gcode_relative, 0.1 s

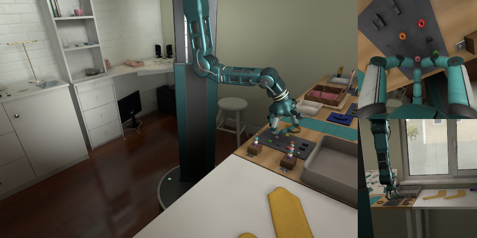R 248 334 34, 0 0 -100, -21 -98 0, 18, tips 0 -17 136, 15 9 136, -14 8 136. Base. Camera 1019 -12 501, -89 -7 -45, -6 100 -5

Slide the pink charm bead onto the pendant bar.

G91 G1 X0.4 Y-0.8 Z-8.1 A0.0 B0.0 C0.0 S17.8
